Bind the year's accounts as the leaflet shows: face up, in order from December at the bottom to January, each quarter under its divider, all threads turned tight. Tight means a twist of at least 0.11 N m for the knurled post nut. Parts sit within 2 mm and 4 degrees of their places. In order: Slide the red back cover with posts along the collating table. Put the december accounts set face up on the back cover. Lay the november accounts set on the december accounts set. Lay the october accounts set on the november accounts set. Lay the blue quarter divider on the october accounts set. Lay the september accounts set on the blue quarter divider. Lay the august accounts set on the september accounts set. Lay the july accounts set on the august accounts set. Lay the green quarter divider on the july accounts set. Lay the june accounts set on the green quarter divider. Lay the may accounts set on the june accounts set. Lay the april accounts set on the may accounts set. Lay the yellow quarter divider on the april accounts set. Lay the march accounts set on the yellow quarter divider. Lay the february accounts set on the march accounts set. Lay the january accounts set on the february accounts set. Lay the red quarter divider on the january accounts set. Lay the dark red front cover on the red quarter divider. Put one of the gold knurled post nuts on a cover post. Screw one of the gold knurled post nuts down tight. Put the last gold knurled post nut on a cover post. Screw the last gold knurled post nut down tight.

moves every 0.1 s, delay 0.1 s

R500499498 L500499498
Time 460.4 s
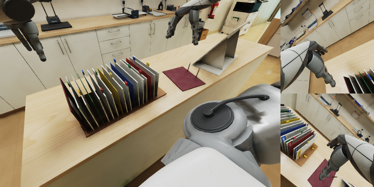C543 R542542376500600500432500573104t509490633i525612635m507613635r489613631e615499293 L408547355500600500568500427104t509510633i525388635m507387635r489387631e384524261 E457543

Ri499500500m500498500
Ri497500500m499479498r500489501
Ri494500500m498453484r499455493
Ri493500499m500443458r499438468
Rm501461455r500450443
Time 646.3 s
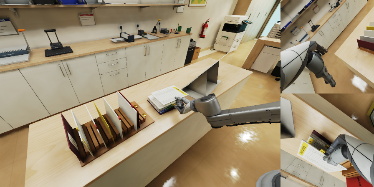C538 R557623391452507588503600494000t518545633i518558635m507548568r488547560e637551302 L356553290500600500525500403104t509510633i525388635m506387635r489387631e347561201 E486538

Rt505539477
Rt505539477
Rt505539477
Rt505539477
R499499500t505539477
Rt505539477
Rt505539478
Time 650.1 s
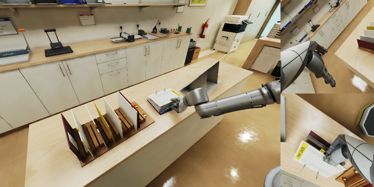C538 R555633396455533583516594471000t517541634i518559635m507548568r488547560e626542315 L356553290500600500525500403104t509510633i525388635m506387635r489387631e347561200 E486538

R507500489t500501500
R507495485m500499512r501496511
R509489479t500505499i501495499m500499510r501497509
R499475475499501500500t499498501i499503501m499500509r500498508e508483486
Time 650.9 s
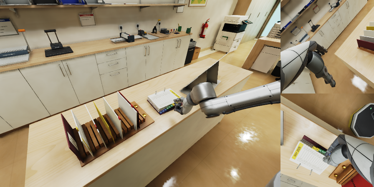C538 R548614380461542582513590459000t517540634i517561635m507547580r489543571e627528310 L356553290500600500525500403104t509510633i525388635m506387635r489387631e346560201 E486538

R451452482483516504500
R449458480481518504500
R445464479481519504500
R441470479481519504500e445470530
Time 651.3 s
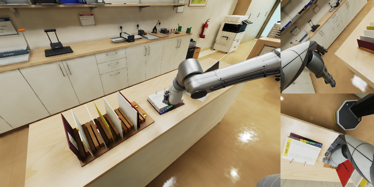C538 R528597372478560577496578437000t517539634i517562635m507547580r489544571e613516320 L356553290500600500525500403104t509510633i525388635m506387635r489387631e347560201 E486538

R440477479481519504500e443474528
R438482478481519504500e442481526
R438487477481519505500e443489524
R437492477480518505500e444494522
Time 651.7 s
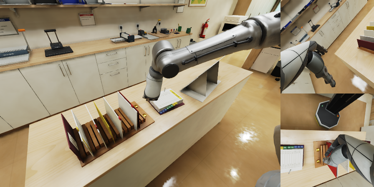C538 R507591364492576564476561425000t517539634i517562635m507547580r489544571e590507330 L356553290500600500525500403104t509510633i525388635m506387635r489387631e347561201 E486538

R438495478480518505500e445500520
R438497478481519505500e447505518
R438497478481519505500e450509515
R438498477481519506500e452512513
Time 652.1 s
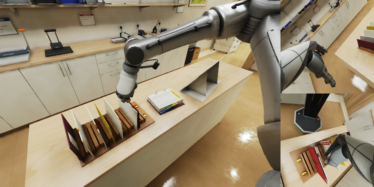C538 R479590353502592539449535421000t517539634i517562635m507547580r489544571e569507337 L356553290500600500525500403104t509510633i525388635m506387635r489387631e347561201 E486538

R439498477481519506500e454514511
R439498478482518506500e455515509
R439499478483518505500e455517507
R437501477485516505500e453517504
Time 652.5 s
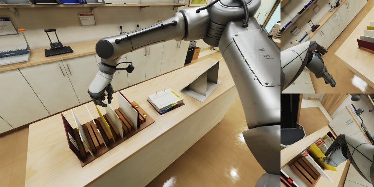C538 R453590343504599514428512432000t517539634i517562635m507547580r489544571e550512340 L357553290500600500525500403104t509510633i525388635m506387635r489387631e347560201 E486538

R438502476487513504500e451516501
R446510478491508504500e455517499
R458520482496505503500
R476522489
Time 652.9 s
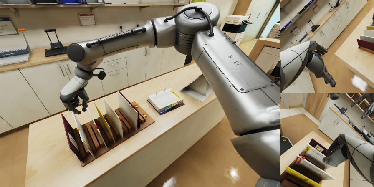C538 R433593335502600500420502440000t517539634i517562635m507547580r489544571e532518340 L357553290500600500525500403104t509510633i525388635m506387635r489387631e348561201 E486538

R490517495
R498510498
R501505498
R501501499500500501500
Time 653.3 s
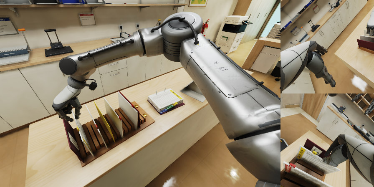C538 R428600333501600500419501441000t517539634i517562635m507547580r489544571e529521340 L357553290500600500525500403104t509510633i525388635m506387635r489387631e347560200 E486538

hold
R500499499
hold
hold
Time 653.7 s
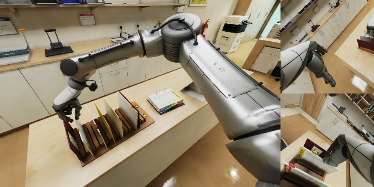C538 R428600333500600500419500441000t517539634i517562635m507547580r489544571e529522340 L357553290500600500525500403104t509510633i525388635m506387635r489387631e347560201 E486538

R502501499
R502503499
R502506500
R501509500
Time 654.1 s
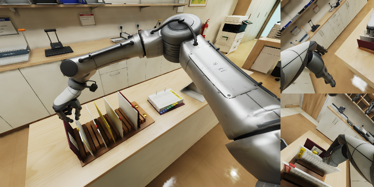C538 R428601333500600500419500441000t517539634i517562635m507547580r489544571e529523340 L357553290500600500525500403104t509510633i525388635m506387635r489387631e347560201 E486538

R501511499
R502511499e495507501
R503511500e496507501
R504510501e498506501
